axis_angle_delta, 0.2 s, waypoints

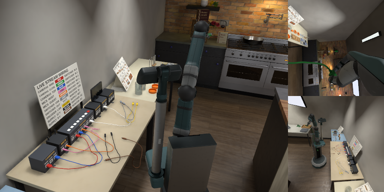R 398 -217 1693, 38 -70 -61, 89 9 45, 8, tips 15 31 124, 16 62 126, 7 45 62. Base. Camera -997 429 2043, 86 -16 -48, -16 -99 3

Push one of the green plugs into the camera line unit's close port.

position: -0.1 -0.1 0.0; rotation: -0.12 -0.09 -0.99 0.1; gripper: 0.0; thumb: 0.1 1.1 -0.3; index: 0.1 -1.2 -0.4; middle: 0.0 0.0 0.0
base: 0.5 0.0 -0.6
